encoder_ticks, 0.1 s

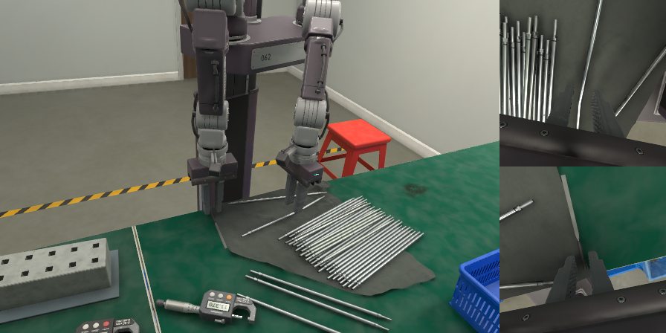R joints 41 75 119 0 -15 -23, 252 -355 784, 0 0 -100, -32 -95 0, 19. L joints -49 92 46 0 42 -49, 375 -178 790, 0 0 -100, -99 15 0, 27. Torso joints 792. Camera 803 -750 1358, -61 57 -55, 65 76 6
2514,2906,3405,2051,1882,1792,19,1488,3094,2569,2047,2525,1490,27,792

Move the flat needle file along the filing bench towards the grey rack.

2512,2950,3368,2052,1873,1794,19,1495,2947,2808,2048,2435,1482,33,792
